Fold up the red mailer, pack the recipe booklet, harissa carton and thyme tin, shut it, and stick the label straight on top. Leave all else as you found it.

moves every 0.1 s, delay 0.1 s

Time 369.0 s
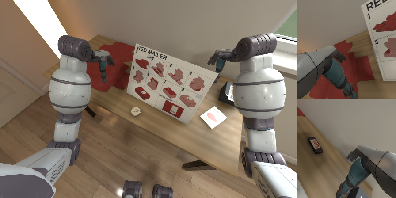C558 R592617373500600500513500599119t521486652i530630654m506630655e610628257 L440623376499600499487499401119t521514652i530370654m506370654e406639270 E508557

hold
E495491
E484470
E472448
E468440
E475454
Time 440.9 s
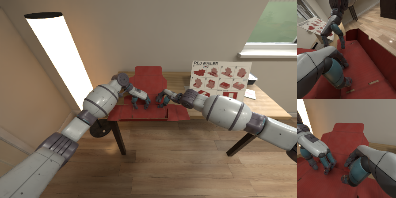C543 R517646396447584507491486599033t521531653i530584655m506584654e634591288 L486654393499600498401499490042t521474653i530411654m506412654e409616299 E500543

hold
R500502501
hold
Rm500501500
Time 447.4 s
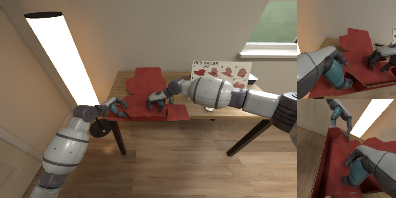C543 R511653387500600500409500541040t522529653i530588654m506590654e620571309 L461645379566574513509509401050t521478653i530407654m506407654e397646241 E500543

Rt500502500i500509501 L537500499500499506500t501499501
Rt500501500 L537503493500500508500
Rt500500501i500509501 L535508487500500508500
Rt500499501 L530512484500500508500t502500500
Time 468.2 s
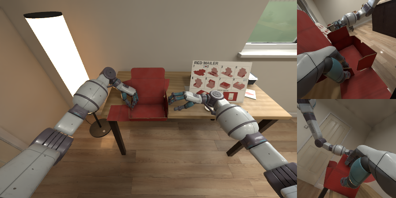C543 R540632376423563502437423507055t521521653i530596654m506596655e623619272 L469647391508598481400508498000t522452652i531435654m506434654e405611301 E500543

R501495493495513488500i500515500m500508500
R501496492495513488500e532478481
R501496492495512488500t500498500e531473485
R501496493495512488500i500502500
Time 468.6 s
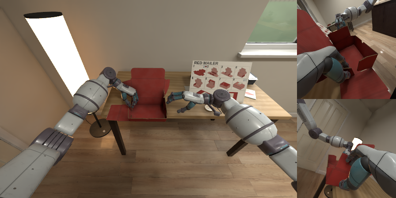C543 R541631373437577509427437525076t522512653i530612654m506605655e636612263 L469647391508598481400507498000t522452652i531435654m506434654e405611301 E500543

R500496494495512488500i500499500
R500497494495512488500i500497500
R500497493494513489500i500496500
R500497493494514491500i500496500
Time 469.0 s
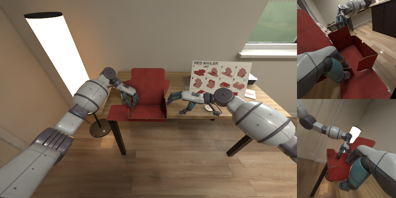C543 R542630370453587513423453542077t521511653i530610654m506605655e647600260 L470647391508598481400507498000t522452652i531435654m506434654e405611301 E500543

R498498494495515495500i500497500
R495499494495516499500i500497500
R494500493494517501500
R493500493494517502500
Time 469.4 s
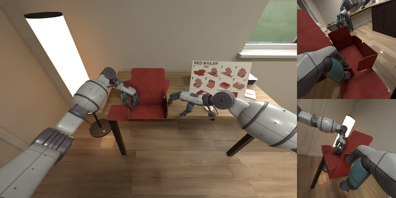C543 R541629367462591515432461562074t521511653i530605654m506605655e653591258 L469647391508598481400507498000t522452652i531435654m506434654e405611301 E500543

R494501493495517502500i501499500
R494501493495517502500e499509492
R494501494495517501500i501500500e496514493
R493500495495517501500
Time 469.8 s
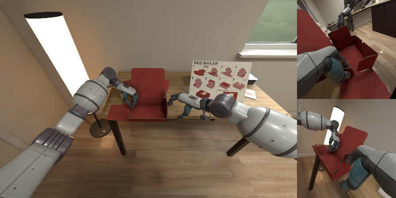C543 R539628363463591517450465580074t521511653i530604654m506605655e654592254 L469647391508598481400507498000t522452652i531435654m506434654e405611301 E500543

R493500494495517501500
R494501494495517501500i500501500
R494503496499517502500
R493505497503516504500
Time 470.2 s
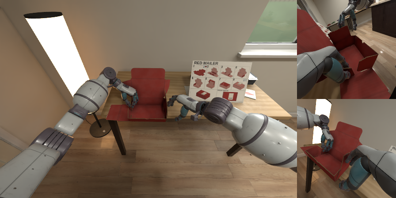C543 R536628361466592520472470591074t521511653i530605654m506605655e650600252 L470647391508598481400507498000t522452652i531435654m506434654e405611301 E500543

R493507498507515505500
R493508499510514505500
R492510499511513505500e472544471
R492510499511513505500i500501501e466545469
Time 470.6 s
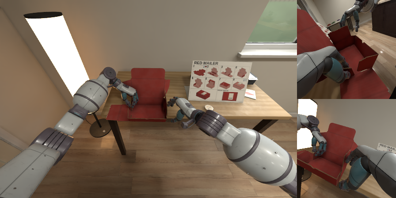C543 R533630360465586537494459591074t521511653i530605654m506605655e642615244 L469647391508598481400507498000t522452652i531435654m506434654e405611301 E500543

R493510500511513505500e460547467
R493510502511513504500e455546467
R495511511510509502500e461535479
R497510521509505500500e470523493
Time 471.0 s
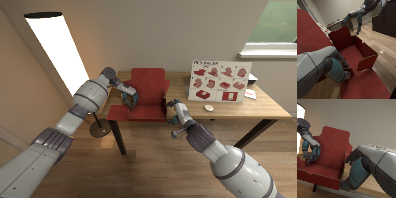C543 R530632361467576556513445583074t521511653i530606655m506605655e627633231 L469647391508598481400507498000t522452652i531435654m506434654e405611301 E500543

R498510528508502499500i500500499e477515502
R499508528507501499500t500503500i500501499m500499500e481511506
R499505518505500499500t500507500i500499500m500498500
Rt501506500
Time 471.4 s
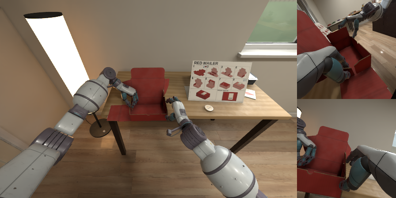C543 R530634371469570565514436576074t521511653i530605654m506605655e617640231 L469647391508598481400508497000t522452652i531435654m506434654e405611301 E500543

R499502502m500498500
Rt501503500i500499500
Rt501504500i500498500m500498500
R498502500502495498500t501506500i500497500
R496501500505489497500m500498500
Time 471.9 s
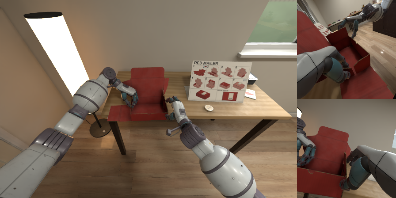C543 R530634372469569566514435575070t520513653i529605655m506603655e616641231 L469647391508598481400508497000t522452652i531435654m506434654e405611301 E500543

R496501500506486496500t501506500i501496500
R495501500506485496500m500498500
R494501501503486495500
R494501502499486495500t502506500i501497500
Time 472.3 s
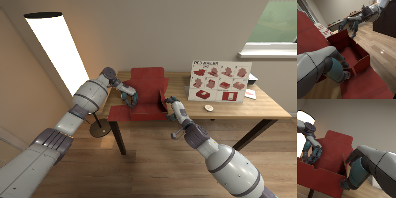C543 R528634371462566565498429571067t520515653i529604655m506601655e624635232 L469647391508598481400508497000t522452652i531435654m506434654e404611301 E500543

R494501504495487494500t502506500i501496500m500498500
R494502505492488493500t502506500
R494502506490489492500t502506500
R495503506489489491500t502507500i500497500m500498500
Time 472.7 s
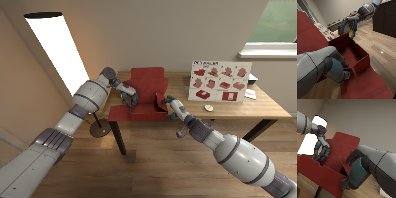C543 R526635372457572555480433572063t520517653i529601655m506599655e638619245 L469647391508598481400508497000t522452652i531435654m506434654e404611301 E500543

R495504505489490491500e518454540
R496506505488492491500t501506499i500497499m500498499e510460537
R495507505487493491500t500506499i501497499m500498499
R495507505487494490500i500497500m500497500
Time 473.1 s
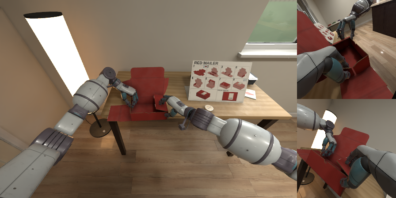C543 R524636372461584538463448577056t522521653i529598654m506597654e646601261 L469647391508598481400508497000t522452652i531435654m506434654e405611301 E500543

R495509505487494490500
R494512505486494489500t500503500i500500501
R495513505486496489500t500502500i500502500m501499501
R496514505486498488500t499501500m500500501 Lt503477491m500509496
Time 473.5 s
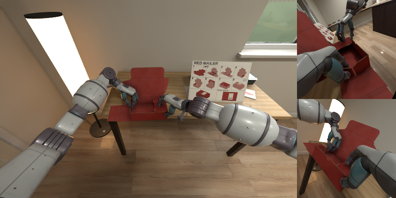C543 R523638373471593521451466580055t522521653i529596655m505596654e645588275 L469647391508598481400508497000t522452652i531435654m506434654e405611302 E500543

R497514505487500488500i500502500 L500508499
R497513505488500488500t499501500
R497513504488500487500
R497512503489499486500t499501500
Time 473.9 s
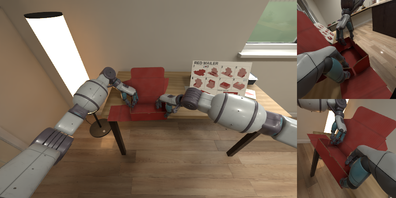C543 R522642374486599505446488583058t523519653i530598655m506597654e639583286 L469647391508598481400508497000t522452652i531435654m505434654e405611302 E500543

R497511503490497486500
R498510502491495487500i500501500e481490525
R501507501494491491500
R505505500498487495500
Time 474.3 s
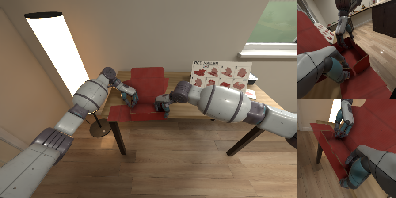C543 R522646374505600492443510581058t523519653i530598655m506597654e631580296 L469647391508598481400508497000t522452652i531435654m505434654e405611301 E500543

R507503500500485498500
R507502499500484499500
R506502499500484499500
R506502499501483499500
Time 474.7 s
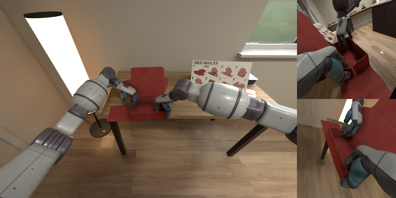C543 R524647374511599493428513568058t523519653i530599655m506597655e631578298 L469647391508598481400508497000t522452652i531435654m505434654e405611301 E500543

R507502500501483498500
R507501500501484498500
R506501501500485499500e501493501
R505502501501485500500
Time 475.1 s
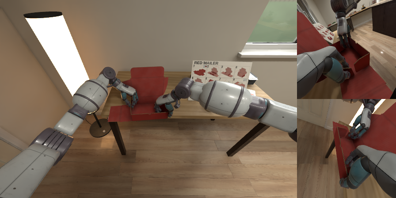C543 R526647373514599498415513550058t523520653i530599655m506597655e632576297 L469647391508598481400508497000t522452652i531435654m505434654e405611301 E500543

R504503503502486500500
R503505503502487500500t500498500i500499500m500501500
R502504504502488500500
R502503504m500502500
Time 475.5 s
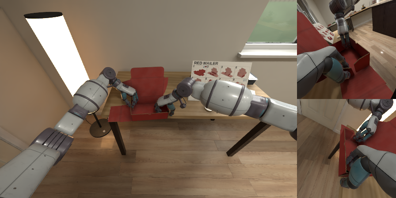C543 R528648374514599504406512532058t522520653i530599655m506597655e632576297 L469647391508598481400508497000t522452652i531435654m505434654e405611301 E500543

R501502502
R500502501500500499500
hold
R500501501500500500500
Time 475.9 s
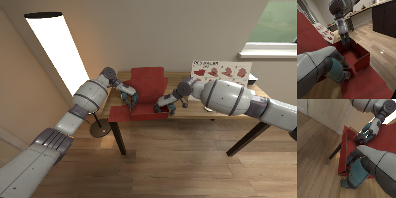C543 R528648375514599506404512526060t522518653i530598655m506600655e632576298 L469647391508598481400508497000t522452652i531435654m505434654e405611301 E500543

R500501501m500499499
hold
R500501501m500498499 L500501501500500500500
hold
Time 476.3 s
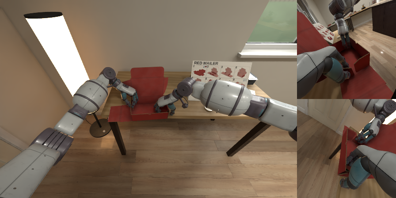C543 R528648375514599506404512526060t522518653i530598655m506600654e632576297 L469647391508598481400508497000t522452652i531435654m505434654e405611301 E500543

Rm501497500
hold
hold
R501502501500498500500m500497500 L501508499497500501500
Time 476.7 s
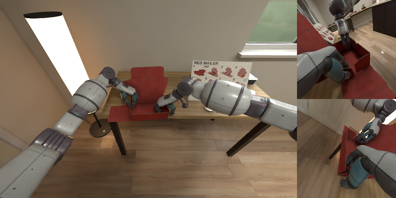C543 R528648375514599506404512526060t522518653i530598655m507599654e632576297 L469647391509598482400508497000t522452652i531435654m505434654e404611301 E500543

R502503501501495500500 L501512498496501502500
R502504503502491500500 L501512498
R503504504503489500500m499498500
R503504505503488500500
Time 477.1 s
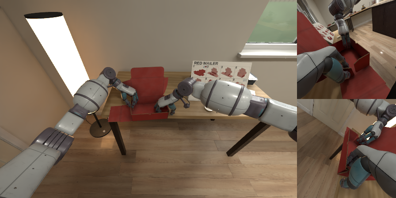C543 R528649376513599510402511517059t522518653i530598655m506597654e632576298 L469647391508598481400508497000t522452652i531435654m505434654e405611302 E500543

R503504506503488500500
R502503506503488500500m500500501
R502503506503489500500
R502503504501493500500
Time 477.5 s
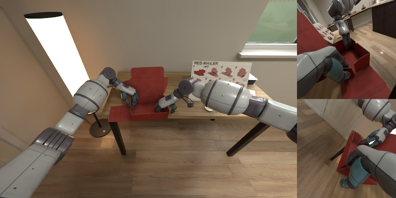C543 R529650378510598517401510501059t522518653i530598655m506597655e631577298 L469647391509598481400508497000t522452652i531435654m505434654e405611302 E500543

hold
hold
Rm500500499
Rt500502500m500499499
R498501501t500505500
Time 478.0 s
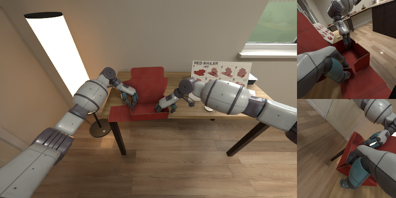C543 R530650378509598518401510496059t522518653i530598655m506597655e631578298 L469647391509598481400508497000t522452652i531435654m505434654e405611302 E500543

R497501501m500499500
R496501501t500504500m500500501
R497502501t500504500m500501500
R497502501
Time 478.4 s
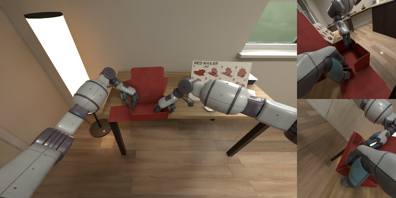C543 R528650378509598518401510497054t522523653i530598655m506597655e630578298 L469647391509598481400508497000t522452652i531435654m505434654e405611302 E500543

R497502501t499503500
Rt499503500
hold
Rt500503500
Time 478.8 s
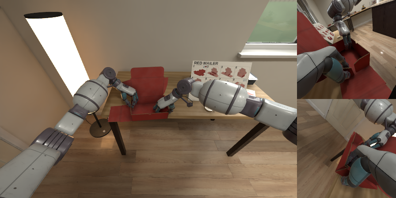C543 R527650378509598518401510497050t521527653i530598655m506598654e630578299 L469647391509598481400508497000t522452652i531435654m505434654e405611302 E500543

Rt500503500
R502500502500499502500
R504500502500499503500t500503500
R506500502500499504500
R505500502500499505500t500502500
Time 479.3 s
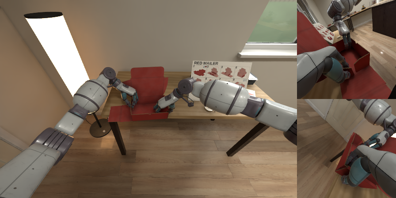C543 R528650378507598518400508496048t521530653i530599655m506598654e631579298 L469647391509598481400508497000t522452652i531435654m505434654e405611302 E500543

R504501502499499506500t500502500i500499500e506501494
R503502501499499506500t500502500
R503502501500499506500t500502500
R503502501500499506500t500502500i500499500
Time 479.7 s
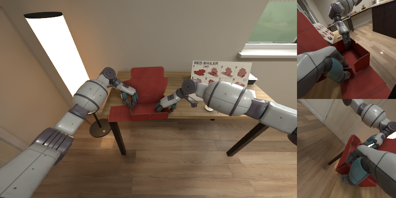C543 R529649378499598517400500494046t522533653i530599655m506598654e633579295 L469647391509598481400508497000t522452652i531435654m505434654e405611302 E500543

R503502501499499506500t500502500
R502502502499499506500t500502500
hold
R501502501500500502500t500502500
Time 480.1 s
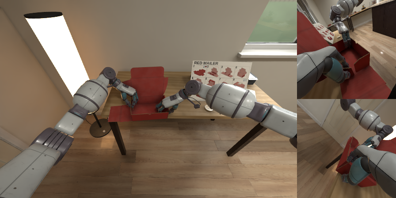C543 R530650378490598517401491493043t522535653i530600655m506598654e634582293 L469647391509598481400508497000t522452652i531435654m505434654e405611302 E500543

hold
R500502501
Rt499501500
hold
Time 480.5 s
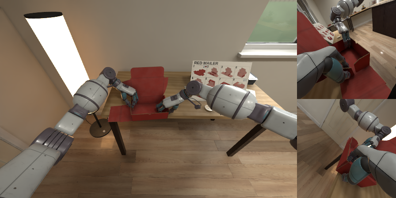C543 R530650378488598517401489493041t522537653i530599655m506598654e634583292 L469647391509598481400508497000t522452652i531435654m505434654e405611302 E500543

R500501501500500497500t500501500
R499502501500501492500t500502500
R497502501500502487500
R497502501501503484500
R499501501501502487500t500502500
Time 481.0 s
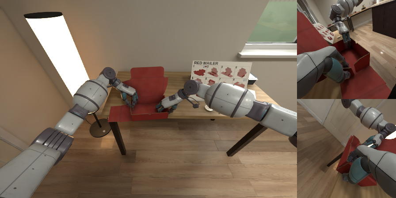C543 R530650378498599517400499494039t522539653i530599655m506598654e633580295 L469647391509598481400508497000t522452652i531435654m505434654e405611302 E500543

R502500502500501495500
R504500502499500503500
R504499502500499506500t500502500
R504500501500499506500e506501493
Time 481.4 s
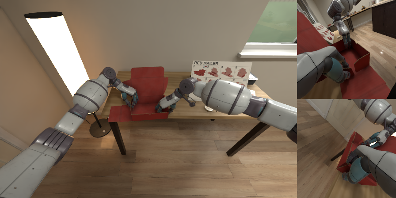C543 R531650378508598518400508496038t522541653i530599655m506598654e632578297 L470647391509598480400508497000t522452652i531435654m505434654e405611302 E500543

R503501501500499506500i500499500
R503502502499499506500t500502500
R503503501499499507500
R502502501499499507500
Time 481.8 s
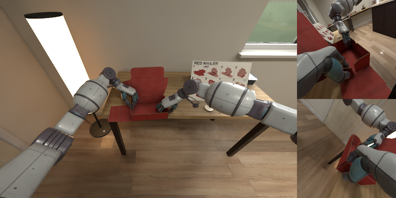C543 R531650378499598518400500494036t522543653i530600655m506599654e634579294 L469647391509598481400508497000t522452652i531435654m505434654e405611302 E500543

R503502501500499506500t499502500
R502502502500499505500
hold
Rt500502500i500499500
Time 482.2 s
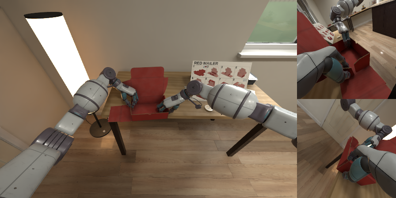C543 R532650378490598517401491493034t521545653i530600655m506599654e635582292 L469647391509598481400508497000t522452652i531435654m505434654e405611302 E500543

hold
Rt500502500
R500502501500500498500t500502500
R498502501500501493500
R496502501500502488500t500502500
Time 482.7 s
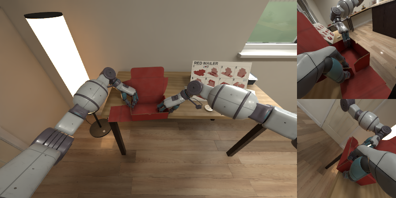C543 R532650378490598517401491493032t521547653i530600655m506599654e635582292 L469647391509598481400508497000t522452652i531435654m505434654e405611302 E500543

R495502501500503485500t500502500
R495502501500503486500t501504498i500495500m500498500e491484516
R497501501500502491500t502514494i500489499m500494499
R500501501500500498500t503525489i500483497m500492498
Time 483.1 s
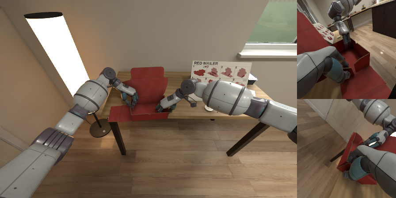C543 R531650378509598518401509496031t521547654i530599655m506598654e632577297 L469647391509598480400508497000t522452652i531435654m505434654e405611302 E500543

R501500501500499503500m500493499
R501498502500499505500t501522491i500489498m500495499
R500497502500499506500m500496500
R499496503500499507500t499517493i500491499
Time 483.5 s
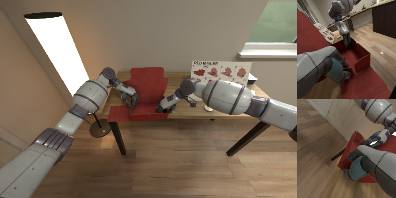C543 R532651378508598518400509496013t524556650i530589653m506590653e632577297 L469647391509598481400509497000t522452652i531435654m505434654e405611301 E500543

R499497503500499507500t499517493i500490498m500497499
R500499503500499507500t499518493m500496499
R500500502500499507500i499490498
R499500502499499508500m500496499
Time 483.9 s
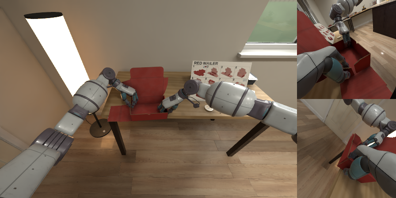C543 R533650378500598518400501495009t524558650i530587654m506588653e634579294 L469647391510598481400509497000t522452652i531435654m505434654e405612301 E500543

R499500502499499508500t498517493i499489498m500495499
R499500503500499507500i500489497
R499500503t498518492i500489497m501495499
Ri500489497m501495498
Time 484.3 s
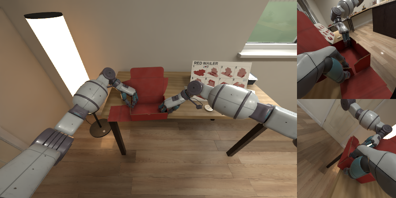C543 R533651378490598517401491493007t524559651i529586654m506587653e635582291 L469647391509598481400509497000t522452652i531435654m505434654e405611301 E500543

hold
Rm500495498
R497498503500499501500t498514494i500490498 Lt501485495i498510496m501506498
R496499506500498501500t497512495i500492498m500496499 Lt500496499i500502499m500501499
R496500508500497501500t497510496i500493498m500497499 L501508499t500501500i501500500m500499500
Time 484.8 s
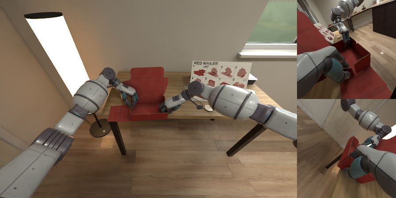C543 R533651378489598517401491493007t524559651i530586654m506587653e635582291 L469647391509598481400509497000t522452652i531435654m505434654e405611301 E500543

R496500507t496510496i500495499 L501502498i501500500
Rt496509496i500496499m500499499 L502490496499500502500t501501500i500499500
Ri500496499 L504473494503499502500m500499500
Rt497508497i500494499m500497500 L505462493507498502500t501503500i500496500m500496500
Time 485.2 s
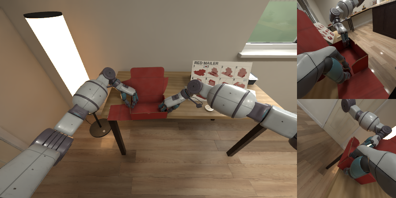C543 R533651379489598516401490490007t523559651i530586654m506587653e634583292 L469646390509598480400508496001t521455652i531433654m505433654e404611300 E500543

L507458492509496501500t500504499i500496499
Rm500496499 L510463492510493498500
L518476494510490495500t500502500i500496500m500497500
Rt497507498i500495499 L524490496510489492500t500500501i499497501m500496500
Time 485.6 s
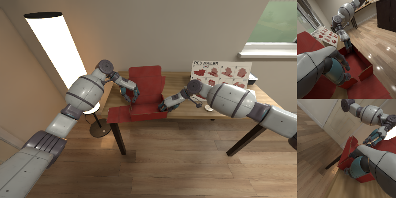C543 R532651380488598516401490490008t522559651i530586654m506588654e634583292 L472630388509599493401508491009t522458652i531429653m505429654e399612297 E500543

Rt497506498i500496499 L528496496510488491500m501497500
L529497496510487490500i499499501
Rt498505498 L530497496510487490500
L530497495510488490500
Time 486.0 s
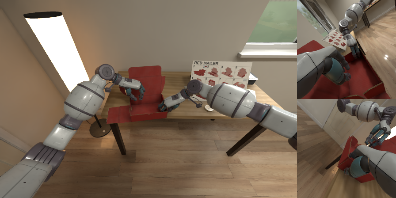C543 R532651380488598516401490490008t521559652i529586654m506588653e634583292 L484626387520598510405521476012t522458653i530426655m506426654e399621288 E500543

Ri501497499 L531497495510488490500
L532499498510488491500
L538502502508491493500
L543504507505494495500
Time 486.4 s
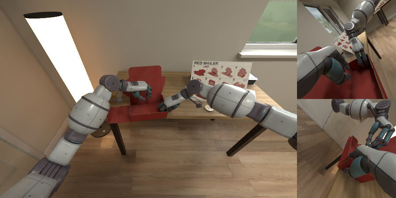C543 R532651380488598516401490490008t521558652i530586654m506588653e634583292 L497625386529592527415538464012t522458653i530426655m506426654e404631279 E500543

Rt499506498i500496500 L545506511
L544508512
L542509512501500500500
L538510511
